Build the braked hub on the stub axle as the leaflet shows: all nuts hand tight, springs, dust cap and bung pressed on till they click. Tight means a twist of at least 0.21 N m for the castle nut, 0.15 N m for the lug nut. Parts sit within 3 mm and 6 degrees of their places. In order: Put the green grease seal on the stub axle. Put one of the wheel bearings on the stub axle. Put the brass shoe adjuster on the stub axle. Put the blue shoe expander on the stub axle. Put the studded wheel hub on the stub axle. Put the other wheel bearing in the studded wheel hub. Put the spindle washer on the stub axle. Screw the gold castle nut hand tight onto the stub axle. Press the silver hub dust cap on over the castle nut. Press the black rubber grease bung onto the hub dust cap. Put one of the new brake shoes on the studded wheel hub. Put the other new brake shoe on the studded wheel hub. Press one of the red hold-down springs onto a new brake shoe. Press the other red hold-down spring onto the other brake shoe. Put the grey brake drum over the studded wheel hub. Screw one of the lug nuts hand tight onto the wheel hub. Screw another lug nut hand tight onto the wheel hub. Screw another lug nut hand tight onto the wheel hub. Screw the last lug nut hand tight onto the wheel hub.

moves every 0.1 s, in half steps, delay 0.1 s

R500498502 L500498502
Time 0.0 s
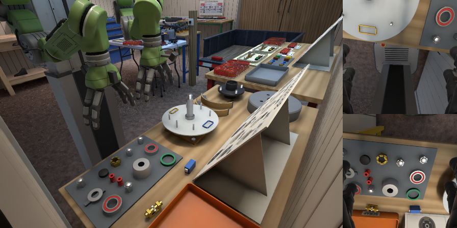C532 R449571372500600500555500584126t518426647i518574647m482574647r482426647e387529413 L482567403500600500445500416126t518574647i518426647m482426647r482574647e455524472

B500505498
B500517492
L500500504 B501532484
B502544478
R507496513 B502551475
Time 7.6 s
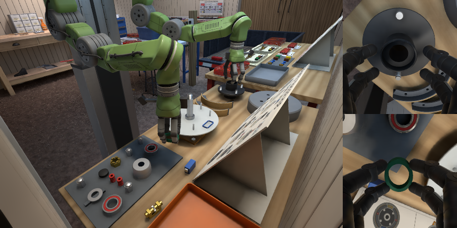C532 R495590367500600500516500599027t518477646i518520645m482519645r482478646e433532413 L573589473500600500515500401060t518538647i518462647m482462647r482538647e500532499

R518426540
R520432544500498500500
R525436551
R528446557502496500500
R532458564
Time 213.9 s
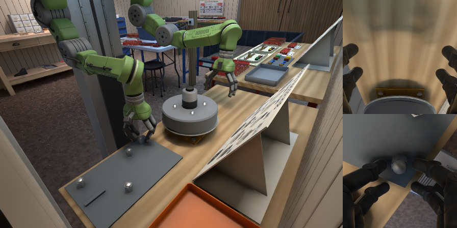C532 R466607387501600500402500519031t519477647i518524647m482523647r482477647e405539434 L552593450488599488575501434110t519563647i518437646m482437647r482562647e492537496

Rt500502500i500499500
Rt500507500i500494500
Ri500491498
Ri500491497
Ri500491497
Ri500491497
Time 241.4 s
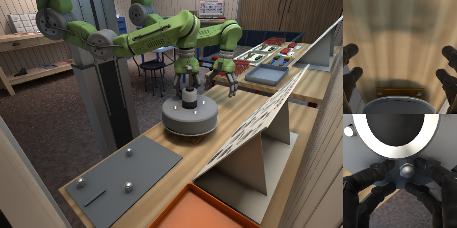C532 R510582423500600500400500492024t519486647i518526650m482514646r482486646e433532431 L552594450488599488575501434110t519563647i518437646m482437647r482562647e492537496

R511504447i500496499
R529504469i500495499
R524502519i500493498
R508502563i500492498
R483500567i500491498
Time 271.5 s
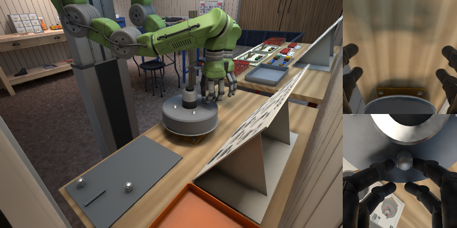C532 R533581406500600501481499598020t518486647i518522649m482514646r482487646e459530422 L551593450489599488575501434110t519563647i518437646m482437647r482562647e492540496

R458500520i500496499
R426496496i500499500
R440496476
R477502471
R536498482t501503499
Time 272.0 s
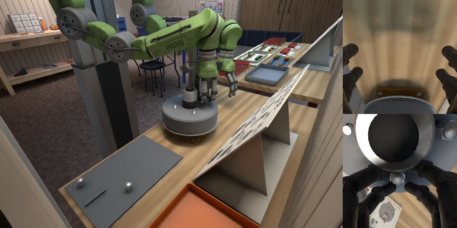C532 R527581406501600500481500598013t518485647i518514647m482514646r482487646e452534423 L551593450489599488575501434110t519563647i518437646m482437647r482562647e492540496

R568502503
R556498524
R517498532i500491497
R458498518
R424496496i500499500
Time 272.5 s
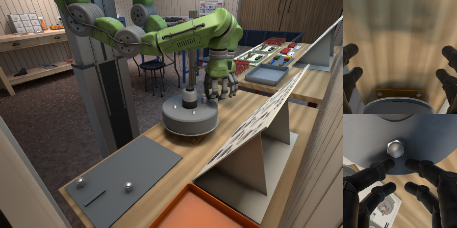C532 R536581410499600500481500598012t519486647i518514646m482514646r482487646e461529423 L553594450488599488575501434110t519563647i518437646m482437647r482562647e492540496

R438498476
R477502471
R538498482t500503499
R570502503t499500500
R556498524
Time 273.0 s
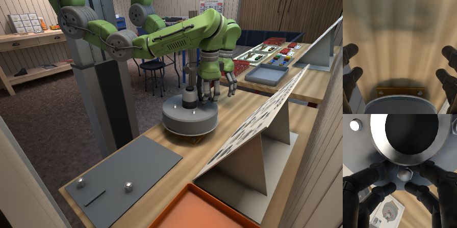C532 R530581406500600501481499598018t519486647i518521649m482514646r482487646e455532422 L551593450489599488575501434110t519563647i518437646m482437647r482562647e492540496

R517498532i500491497
R458500520
R426496496i500499500
R440496476
R477502471t502507497
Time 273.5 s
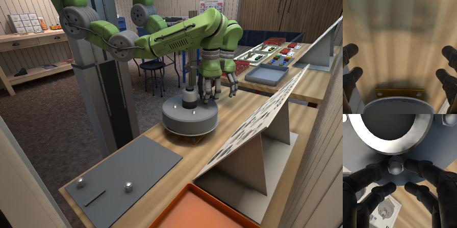C532 R528581408500600500481500598017t517481648i518514647m482514646r482487646e455533424 L552594450488599488575501434110t519563647i518437646m482437647r482562647e492540496

R534498481t501503499
R568500503
R558498524
R529498533i500492497
R497500526
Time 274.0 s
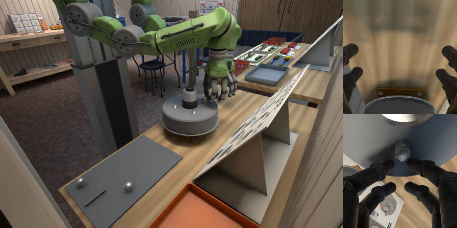C532 R536581408499600500481500598013t519486646i518516647m482514646r482487646e461529422 L552594450488599488575501434110t519563647i518437646m482437647r482562647e492540496

R491494511
hold
hold
hold
hold
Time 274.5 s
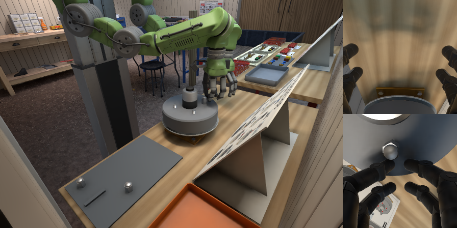C532 R535581411500600500481500598011t519486646i518513646m482514646r482487646e460530424 L551593450489599488575501434110t519563647i518437646m482437647r482562647e492540496

R505504486500502500500t500494500i500506500m500506500r500494500
R508504477500506500500t500491500i500509500m500509500r500491500
R504502478500508500500i500508501
R499498490500508500500
R496498496500508500500
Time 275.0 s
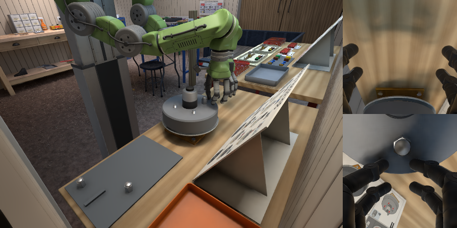C532 R537582407500600500485500599027t518478647i518521646m482522646r482479646e462529422 L552594450488599488575501434110t519563647i518437646m482437647r482562647e492540496

R496498498500508498500i500501500
R484498498
R474498497500502500500
R470498497
R474498497
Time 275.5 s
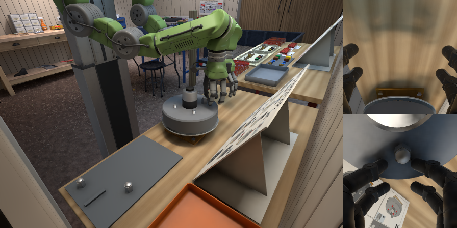C532 R534582406500600500490500599029t518477646i518522647m482523646r482478646e460530422 L552594450488599488575501434110t519563647i518437646m482437647r482562647e492540496

R482500500
hold
hold
hold
hold
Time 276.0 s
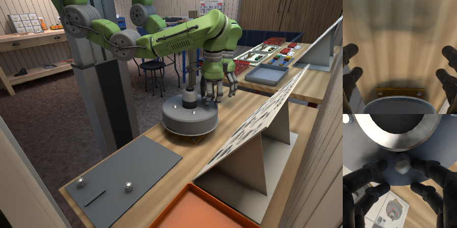C532 R532582406500600500490500599029t518477646i518522647m482523646r482478646e457532422 L552593450488599488575501434110t519563647i518437646m482437647r482562647e492540496

hold
R494498499
hold
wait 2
Rt500509500i500491500
Rt500528491i500480492
